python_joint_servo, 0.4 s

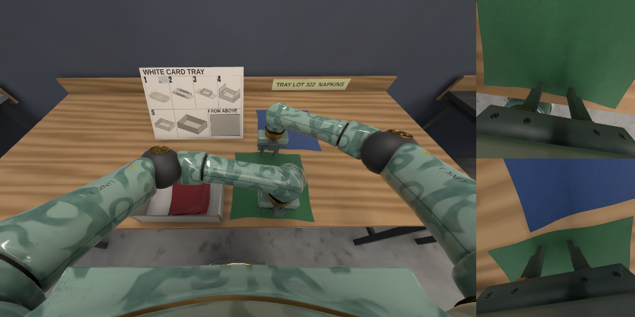R joints 73 19 -86 64 99 -92 78, 552 -129 24, 0 1 -100, -6 -100 -1, 45. L joints 67 -8 -98 87 94 -103 128, 310 -115 25, -1 0 -100, -5 -100 0, 46. Torso joints 344. Base. Head 0 54. Camera 137 0 570, 58 0 -81, 0 -100 0
right.servo_j([1.280, 0.329, -1.503, 1.124, 1.735, -1.609, 1.357])
right.gripper.move(0.045)
left.servo_j([1.178, -0.134, -1.714, 1.523, 1.637, -1.799, 2.229])
left.gripper.move(0.046)
torso.move(0.344)
base.move(0.000, 0.000, 0.000)
head.move(0.001, 0.948)

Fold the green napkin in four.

right.servo_j([1.264, 0.299, -1.506, 1.067, 1.711, -1.589, 1.329])
left.servo_j([1.152, -0.139, -1.725, 1.489, 1.607, -1.778, 2.198])
